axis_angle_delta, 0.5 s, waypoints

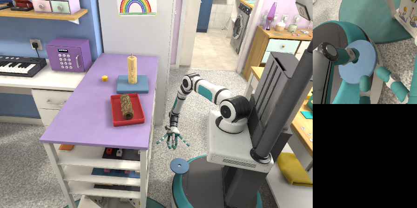R 349 -172 362, -11 85 -51, 6 -51 -86, 38, tips 0 -27 146, 111 -36 131, 15 22 146, -16 22 147, -113 -37 129. Base. Camera 308 875 1505, 14 -80 -59, -98 -20 4

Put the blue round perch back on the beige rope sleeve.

position: -0.2 0.4 -9.7; rotation: 0.76 0.16 0.62 0.8; gripper: 3.8; thumb: 0.0 0.0 0.0; index: 0.3 -0.1 -0.3; middle: 0.0 0.0 0.0; ring: 0.0 0.1 0.0; little: 0.0 0.0 0.0
base: 0.0 0.0 0.0
